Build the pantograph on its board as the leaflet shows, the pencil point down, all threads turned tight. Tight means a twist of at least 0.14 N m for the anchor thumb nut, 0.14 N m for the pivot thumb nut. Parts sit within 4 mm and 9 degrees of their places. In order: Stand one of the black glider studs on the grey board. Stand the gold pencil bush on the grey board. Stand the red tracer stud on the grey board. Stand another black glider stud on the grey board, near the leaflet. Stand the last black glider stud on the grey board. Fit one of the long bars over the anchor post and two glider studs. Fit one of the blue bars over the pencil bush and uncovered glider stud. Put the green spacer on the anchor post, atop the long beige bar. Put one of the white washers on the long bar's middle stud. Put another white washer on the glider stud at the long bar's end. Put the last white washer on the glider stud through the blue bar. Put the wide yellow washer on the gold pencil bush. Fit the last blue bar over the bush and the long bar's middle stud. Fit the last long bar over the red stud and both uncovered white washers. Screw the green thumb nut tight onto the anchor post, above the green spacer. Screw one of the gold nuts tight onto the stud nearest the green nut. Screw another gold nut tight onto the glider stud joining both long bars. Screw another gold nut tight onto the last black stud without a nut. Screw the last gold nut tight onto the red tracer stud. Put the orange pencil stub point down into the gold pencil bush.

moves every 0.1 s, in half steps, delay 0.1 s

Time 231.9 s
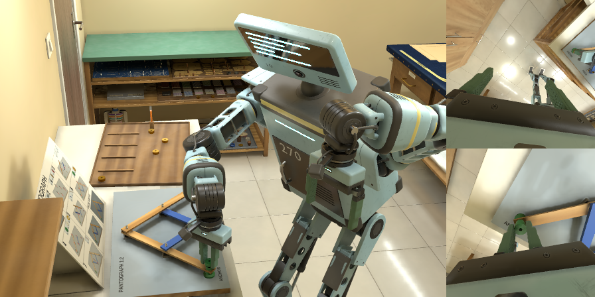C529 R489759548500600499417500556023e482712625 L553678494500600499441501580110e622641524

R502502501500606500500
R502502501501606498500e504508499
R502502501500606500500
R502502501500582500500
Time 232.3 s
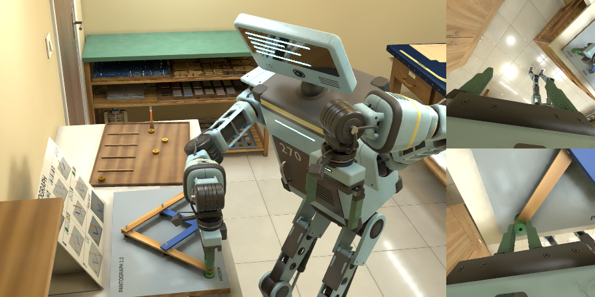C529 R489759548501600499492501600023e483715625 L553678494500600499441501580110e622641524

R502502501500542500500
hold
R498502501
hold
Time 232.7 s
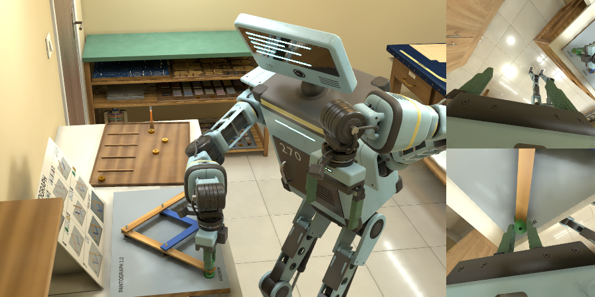C529 R490759548500600499528501596024e484716625 L553678494500600499441501580110e622641524

R498502501500518500500
R498502501500544500500
R498502501500548500500
R499502502501528498500
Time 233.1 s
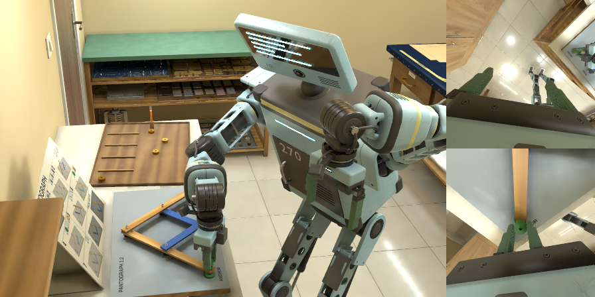C529 R489759548500600499541501591025e484717625 L553678494500600499441501580110e622641524

hold
R499502502502504501500
hold
hold
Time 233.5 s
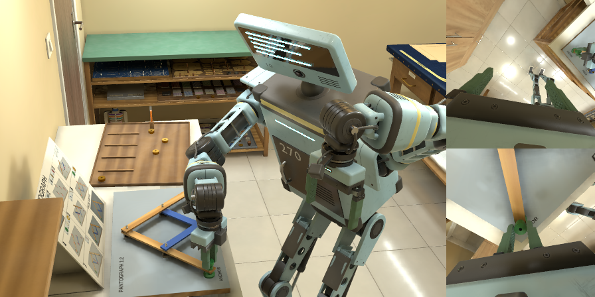C529 R489759548501600499551500586025e485717625 L553678494500600499441501580110e622641524

R499502502500502500510
R499502502500502500509
hold
hold
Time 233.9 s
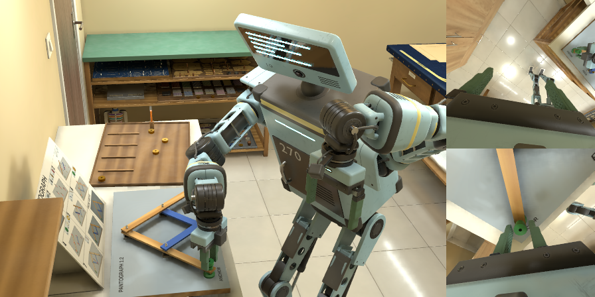C529 R489759548501600499552500585033e485717625 L553678494500600499441501580110e622641524

hold
hold
R500476500
R498456508500498500503e484472504
R487456542498494499500e449476536
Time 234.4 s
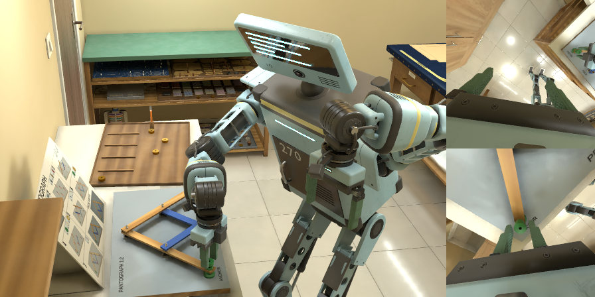C529 R489757548501600499552500585034e484717625 L553678494500600499441501580110e622641524

R474470582500492500500e416484573
R466486611501486498500e403478600
R463496623501478498500e410480615
R462498627501472498500e421478620
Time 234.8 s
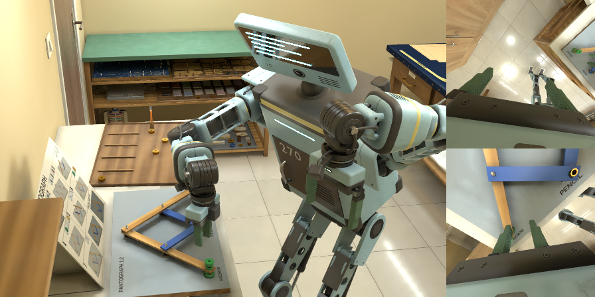C529 R483750567500600498544501590037e469712638 L553678494500600499441501580110e622641524

R464504629502466499500e437488622
R462502628502460499500e451496623
R462500628502456499500e465498625
R462502628502452499500e474498628
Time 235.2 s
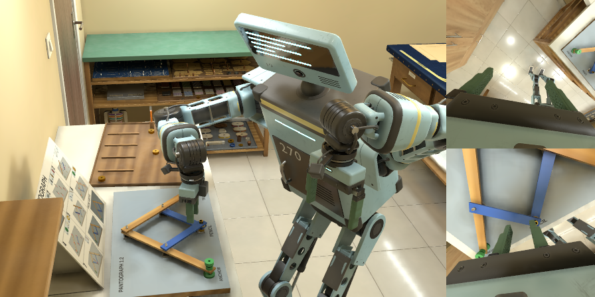C529 R475750594501600499519501598037e455709665 L553678494500600499441501580110e623641524

R462500627500448500500
R464504627502444501500
R464500627502442501500
R462500628502442499500
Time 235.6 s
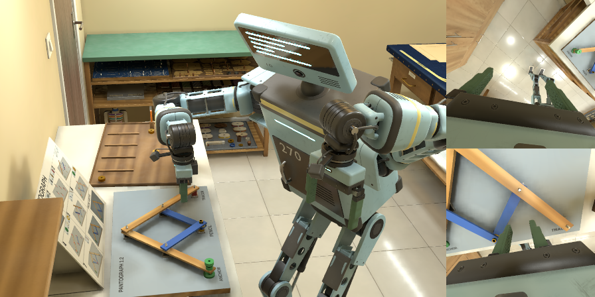C529 R468750618500600499486501599037e451708693 L553678494500600499441501580110e622641524

R462500627501440498500
R463500625500440500500
R463502625502440501500
R463500625502440501500
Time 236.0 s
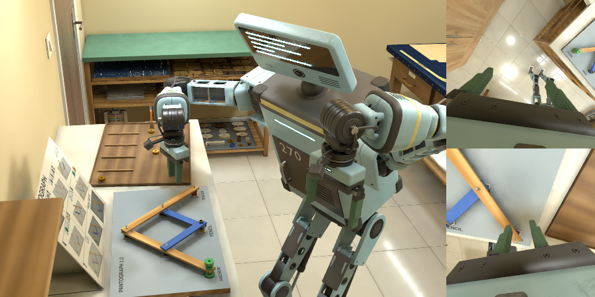C529 R459750648500600499440501580037e458704723 L553678494500600499441501580110e622641524

R463500625500440500500
R463500625500442500500
R462500627500444500500
R463500625500446500500
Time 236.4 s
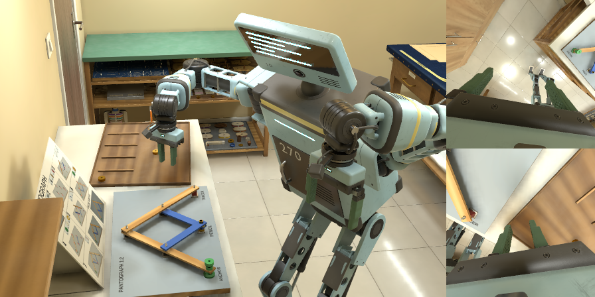C529 R451751672500600499414501551037e474696747 L553678494500600499441501580110e622641524

R463500625502448501500
R463502625502454501500e569468543
R463502625499458502500e565476536
R464510619499462502500
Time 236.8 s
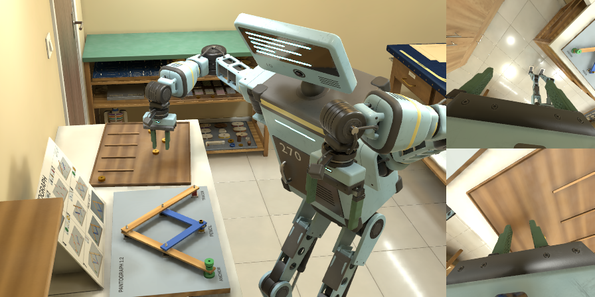C529 R443751699501600499401501516037e491687760 L553678494500600499441501580110e622641524

R466522611502468501500
R475538586502474501500
R483546557500480500500
R490546530500488500500
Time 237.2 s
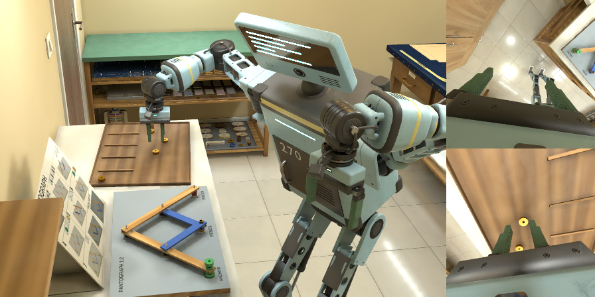C529 R436757724500600499400500491037e500684764 L553678494500600499441501580110e622641524

R495536511502494501500
R499518502
hold
R501500498
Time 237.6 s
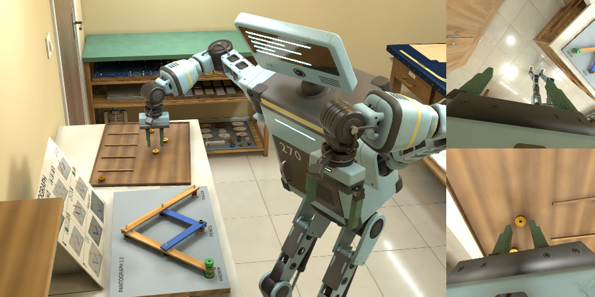C529 R435763727500600499401500486037e499684764 L553678494500600499441501580110e623641524

hold
R500502500
R500514500
R498528499
R498532499
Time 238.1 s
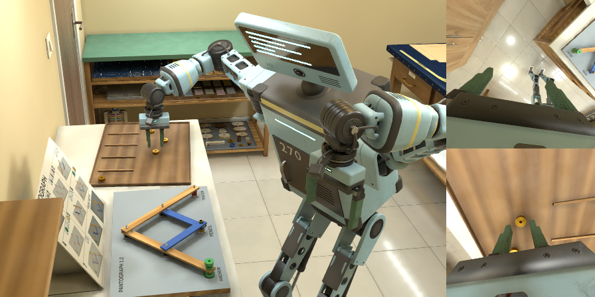C529 R435764727500600500401500486037e498684764 L553678494500600499441501580110e622641524

R500530500
R500522500
R500516500
R500508500
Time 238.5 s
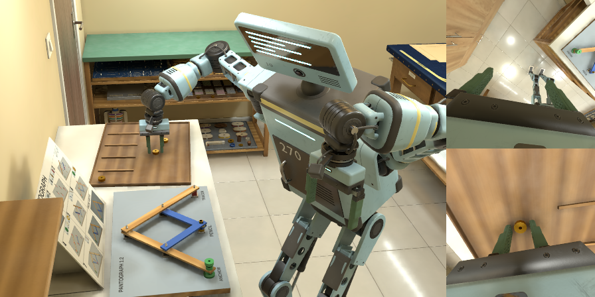C529 R435770727500600500401500486037e496685763 L553678494500600499441501580110e622641524

hold
hold
R500500500500500500480
hold
hold
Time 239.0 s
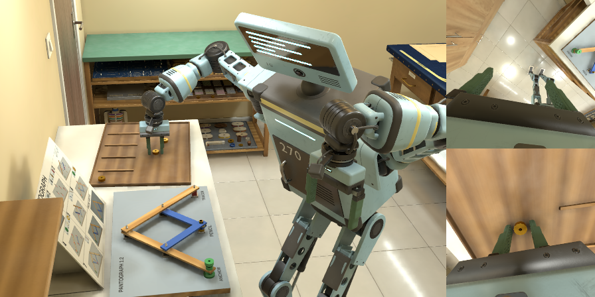C529 R435772727500600500401500487036e496685762 L553678494500600499441501580110e622641524

hold
hold
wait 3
R501476498500498500500
R502448494500496500500e518498509
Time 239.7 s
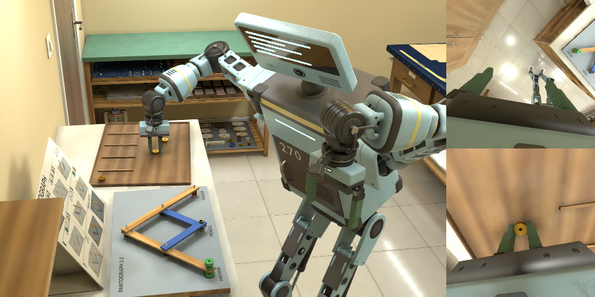C529 R435772727500600500401500487024e496685762 L553678494500600499441501580110e622641524

R504422476498490499500
R507410452498480499500
R511416420500472500500
R514434394500464500500
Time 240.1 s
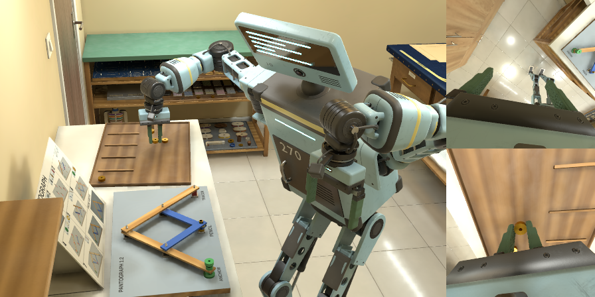C529 R436754719500600499403499476024e499684764 L553678494500600499441501580110e622641524

R516456378500456500500
R517472372500450500500
R518486368500444500500
R518494368500440500500
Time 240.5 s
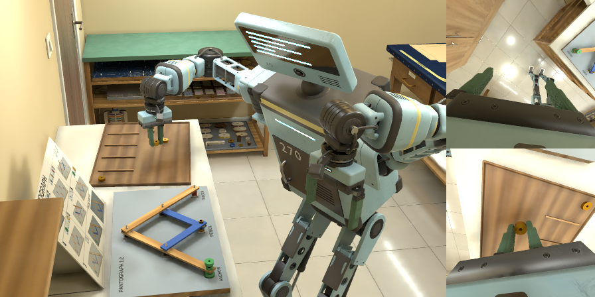C529 R440745693499600499417499444024e487689758 L553678494501600499441501580110e622641524

R518498368500436500500
R518500368498432499500
R519500366498430499500e422534396
R519500366500428500500e428526388
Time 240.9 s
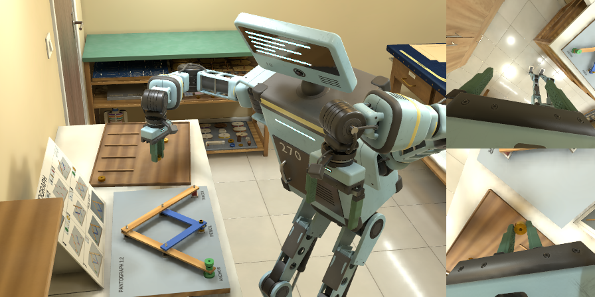C529 R444745664500600499454499411024e469698741 L553678494501600499441501580110e622641524

R519500366500428500500e438524382
R520502369500428500500e450522377
R518502368500428500500e461518376
R519498366498430499500e472512372
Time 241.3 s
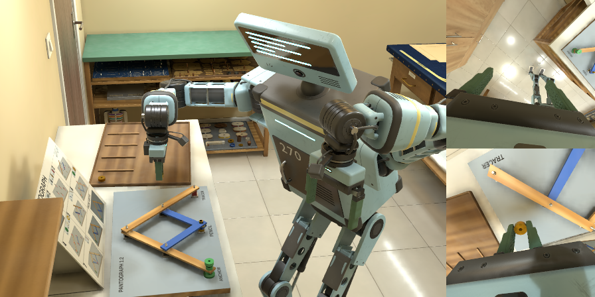C529 R448745635500600500507500400024e455704715 L553678494501600499441501580110e622641524

R519500366498434499500e483506369
R519500366499438502500e493500370
R518500368499442502500e504494369
R518500368498446499500e515492374
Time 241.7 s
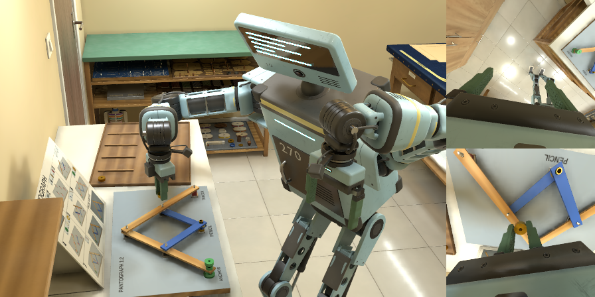C529 R452744610500600500549500413024e451705686 L553678494501600499441501580110e622641524

R518500370498452499500
R518502377498458501500
R516506394498468501500
R510510416498476499500
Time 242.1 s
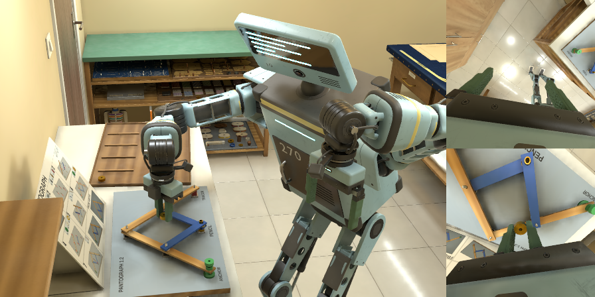C529 R457745579500600500579500439024e456703658 L553678494501600499441501580110e622641524

R504520447498486499500
R501524473498494501500
R500518494
R498506499500500500500
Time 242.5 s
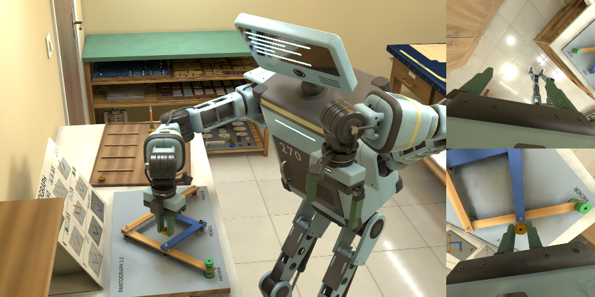C529 R458749569500600499585499447024e462703646 L553678494501600499441501580110e622641524

hold
hold
R500516500
R500534500
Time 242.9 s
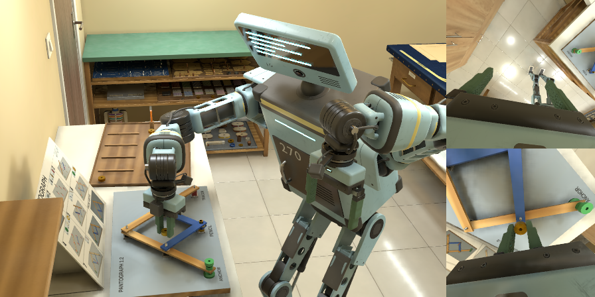C529 R458749569500600499585499447024e462703646 L553678494500600499441501580110e622641524

R500538500
R500532500
R502524501
R500516500
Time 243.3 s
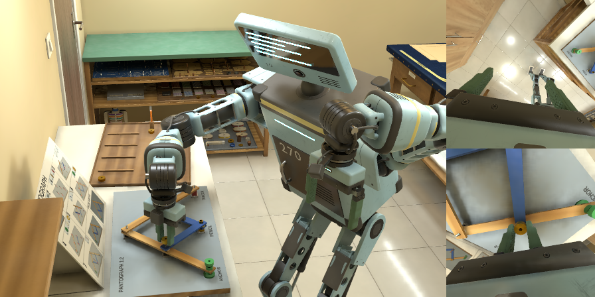C529 R458757569500600499585499447024e463707646 L553678494500600499441501580110e622641524

R499508502
hold
hold
R500502500501546498500e501498498
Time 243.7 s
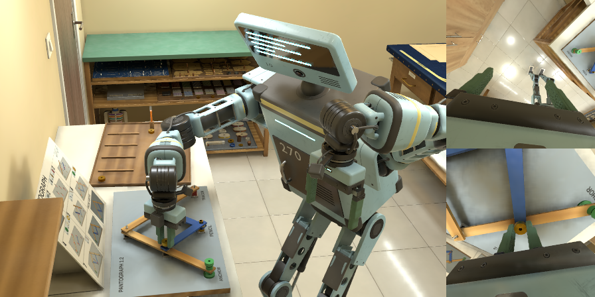C529 R458758569500600499585499447023e463708647 L553678494500600499441501580110e622641524

R500502500501592498500
R500502500500610500500
R502502501500610500500
R502502499500610500500
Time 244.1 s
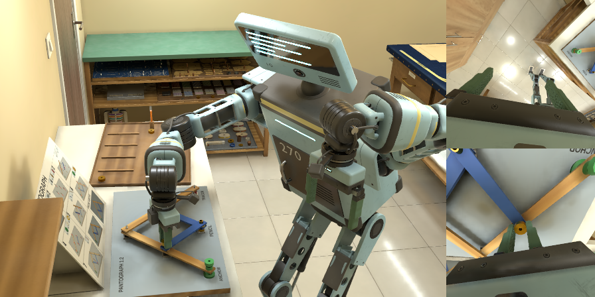C529 R458758569500600499545499411023e463709647 L553678494500600499441501580110e622641524

R502502499501610498500e502508499
R502502499499610498500
R501504498498612499500
R501504498500612500500
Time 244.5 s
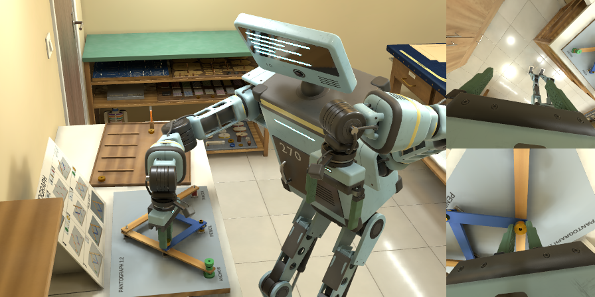C529 R458758569500600499456499410023e463711646 L553678494500600499441501580110e622641524

R501504498500610500500
R501504498498610499500e504510501
R501504498498610499500
R501504498498612499500
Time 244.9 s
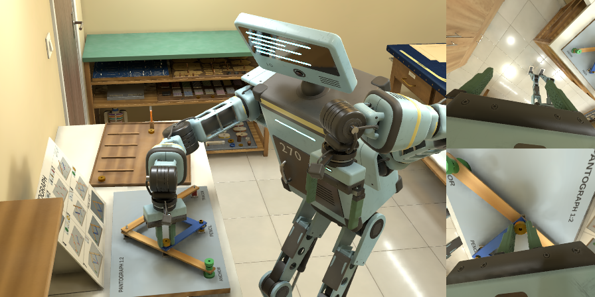C529 R458758569500600500407500462023e465714646 L553678494500600499441501580110e622641524

R501504498500612500500
R501504498500612500500
R501504498500612500500e504512499
R499504498498610499500
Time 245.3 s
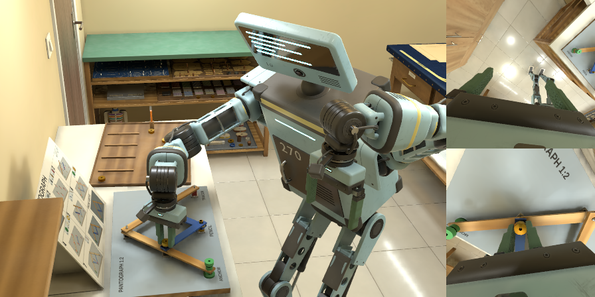C529 R458758569500600500415500552023e466717645 L553678494500600499441501580110e622641524

R499504498498610499500
R501504498499612502500
R500504500499612502500
R500504500500610500500e509516496
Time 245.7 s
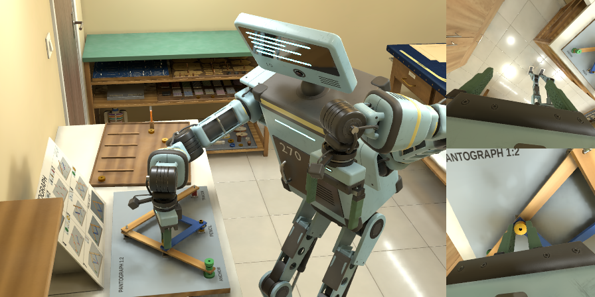C529 R458758569500600500481500598023e468720644 L553678494500600499441501580110e622641524

R498504499500610500500
R500504500500612500500
R500504500500612500500
R500504500500610500500e512516493
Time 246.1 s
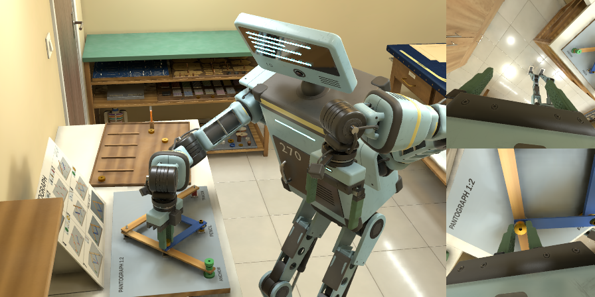C529 R458758569500600499551501586023e470723643 L553678494500600499441501580110e622641524

R500504500500604500500
R500504500500566500500
hold
hold
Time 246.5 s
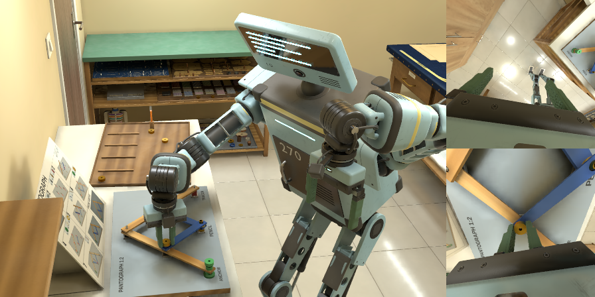C529 R458758569500600499594500534023e473726642 L553678494500600499441501580110e622641524

hold
R500504500501500498510
hold
R500500500500500500500
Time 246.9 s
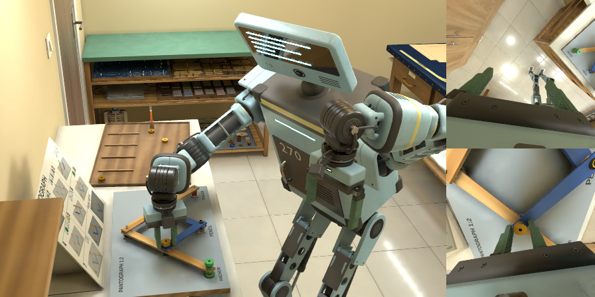C529 R458759569500600499595500533033e473727642 L553678494500600499441501580110e622641524

hold
R500500500500474500500
R500500500500430500500
R498500499500398500500e474468514
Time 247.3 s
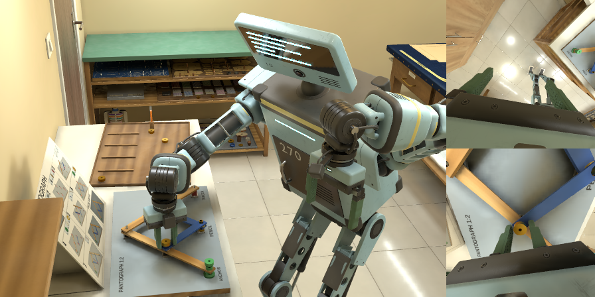C529 R458759569501600499592500539033e473726642 L553678494500600499441501580110e622641524

R500498500500388500500
R498498501500388500500
R500500500500388500500
R500500500500388500500e488480507
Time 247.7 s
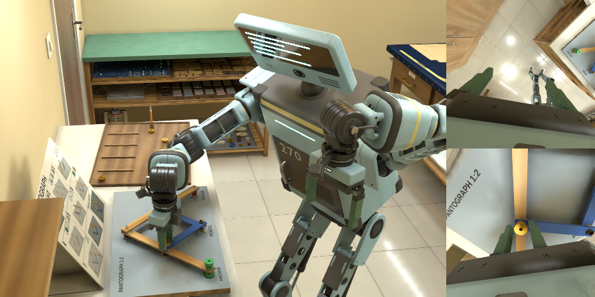C529 R458758569500600499526501597033e468721644 L553678494500600499441501580110e622641524

R500500500501388498500
R500498500501388498500
R500500500500386500500
R500498500500386500500
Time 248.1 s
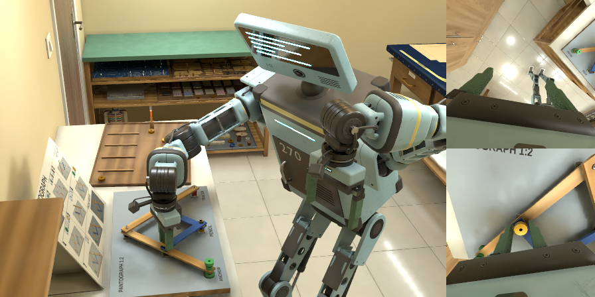C529 R458758569500600500445501584033e466717645 L553678494500600499441501580110e622641524

R500500500500388500500e493482504
R500500500500388500500
R500500500500388500500
R500502500500388500500
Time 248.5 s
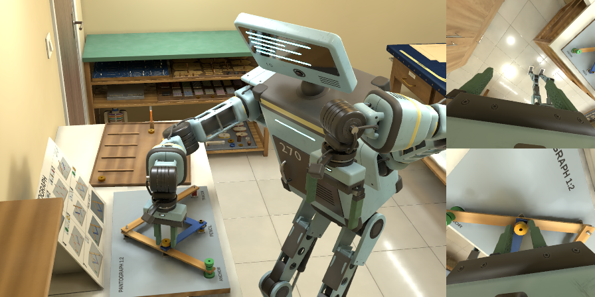C529 R458758569500600499401500514033e465714646 L553678494500600499441501580110e622641524

R498498499500388500500
R500498500500388500500
R500500500500386500500e493484502
R500500500500386500500
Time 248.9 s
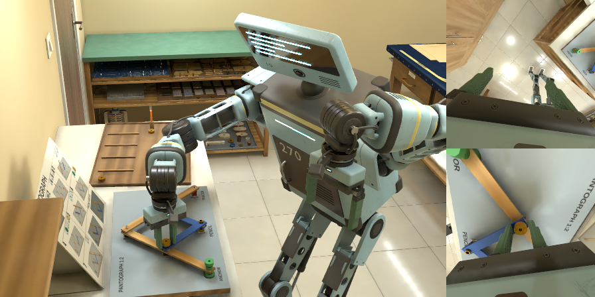C529 R458758569500600499424500436033e464712646 L553678494500600499441501580110e622641524

R500498500500388500500
R500500500500388500500
R500500500500386500500
R500500500500386500500e498486499
